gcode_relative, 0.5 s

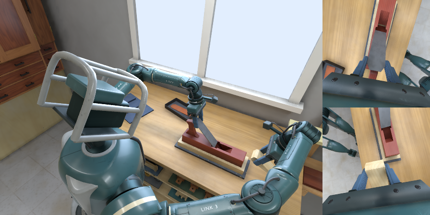R 581 -187 202, -20 37 -91, 87 49 0, 47. L 504 108 188, 10 -19 -98, -87 -50 0, 47. Base. Camera 21 -429 844, 36 70 -62, 88 -47 -1

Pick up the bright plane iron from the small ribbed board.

T1 G91 G1 X0.0 Y0.0 Z0.0 A0.0 B0.0 C0.0 S37.1
T2 G91 G1 X1.1 Y-2.2 Z-3.4 A0.0 B0.0 C0.0 S37.9
